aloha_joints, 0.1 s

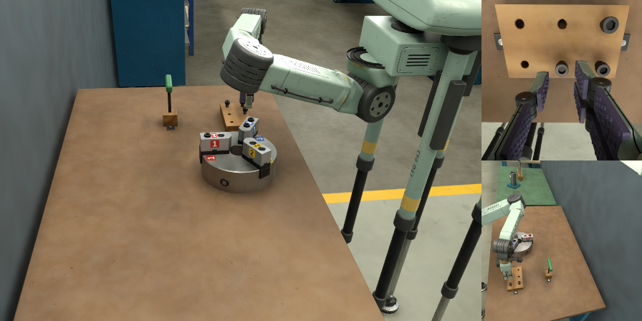R joints -20 109 81 127 70 86 -108, 477 -270 898, 0 0 -100, 0 -100 0, 29. Torso joints 618. Base. Camera 745 1013 1544, -16 -82 -55, -99 16 5
[-0.345, 1.896, 1.408, 2.219, 1.217, 1.502, -1.891, 0.24, 0.618, 0.000, 0.000, 0.000]

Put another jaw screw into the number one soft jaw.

[-0.344, 1.892, 1.417, 2.223, 1.225, 1.496, -1.893, 0.22, 0.618, 0.000, 0.000, 0.000]
